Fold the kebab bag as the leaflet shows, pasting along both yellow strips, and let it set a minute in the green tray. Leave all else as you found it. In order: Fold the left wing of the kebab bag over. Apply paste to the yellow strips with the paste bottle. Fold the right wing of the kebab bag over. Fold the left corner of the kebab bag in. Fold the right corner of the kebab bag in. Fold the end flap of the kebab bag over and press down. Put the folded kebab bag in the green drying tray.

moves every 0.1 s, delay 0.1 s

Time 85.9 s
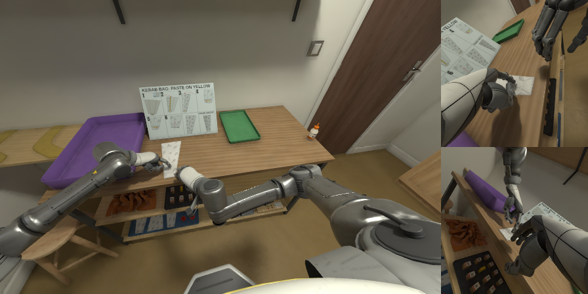C544 R459642336472588540438452563044t514520634i525580636m506580636r489579632e574619317 L424646358501600500439500421000t527416602i531382631m505457569r490459564e369603261 E486544

R487509483514509511500t501508500i500494500m500495500r500495500e480530472 L499505509
R489511485514510511500t500502500i500495500m500496500e481527472 L501507501
R490511486515510512500t500503500e481524472 L501507499501500500500
R491512487516510512500t500503499i499497499e480520474 L501505499
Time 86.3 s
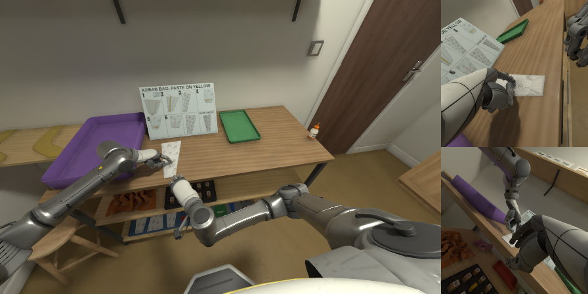C544 R453645331467573559455432559029t515527634i525572636m506573636r489572632e565631305 L423649362502600502439503421000t527416602i531381631m505457569r490459564e370605262 E486544

R491511489515509511500t500500501i499500500e478517478
R490510492514509510500t500499500i500499500e475513481
R488509496513509510500t500504499i500498499m500498499e472510484 Li500501500
R488506498512508509500t500501500i501500500m501500500 L501502494
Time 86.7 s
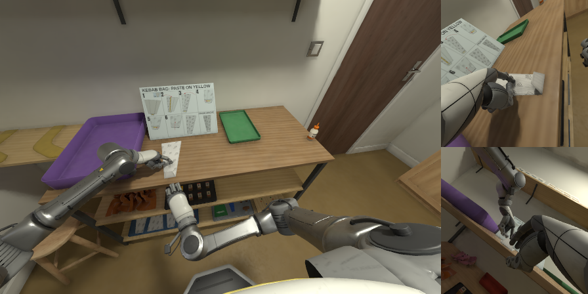C544 R448649328467551579477414545025t515529634i525570635m506571635r489572632e555637297 L423650362503600503439505421000t527416602i531380631m505457569r490459564e370605262 E486544

R490505499509506507500 L503502484
R493503499506504505500i500502501 L505501472i500502501
L506501463i500504501
Rm499500500 L506501462i500505502
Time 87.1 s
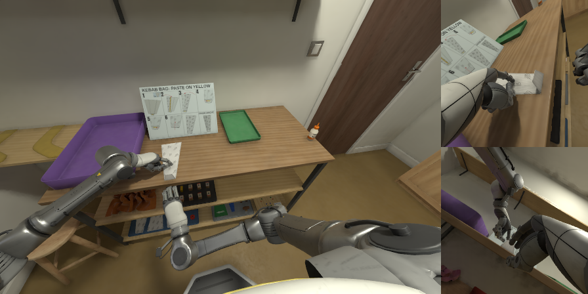C544 R445650328468540586486408538026t515529634i525571636m507571635r489572632e548638294 L424650355503600503439505421000t527416602i531378630m505457569r490459564e368606254 E486544

L506501467i500506502
L505501477i501505502
Li501505502
Li501505502
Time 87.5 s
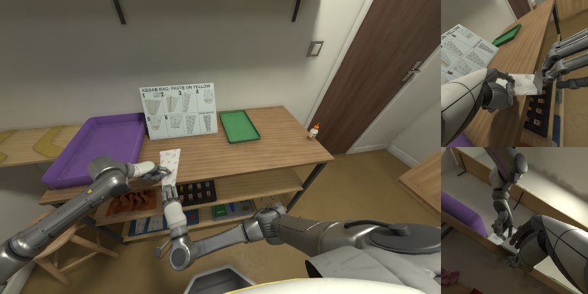C544 R445650328468541586486409538026t515529634i525572636m506571635r489572632e548638294 L426650344503600504439505421000t527416602i531380630m505457569r490459564e365607247 E486544

hold
L501501498
Li500505502
Li500506502
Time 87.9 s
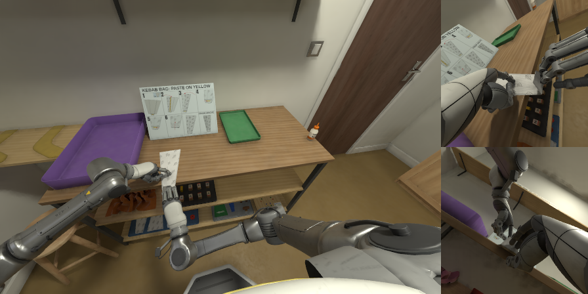C544 R445650328468541586486409538026t515529634i525572636m506571635r489572632e548638294 L426650344503600504439505421000t527416602i531380631m505457569r490459564e365607247 E486544

hold
R501499500
R502499500
hold
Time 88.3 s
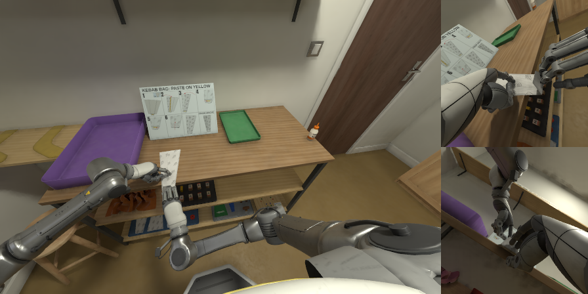C544 R445650328468541586486409538026t515529634i525572636m506571635r489572632e548638294 L426650344503600503439505421000t527416602i531381631m505457569r490459564e365607247 E486544

hold
Li500506502
hold
L501502499
L500502503
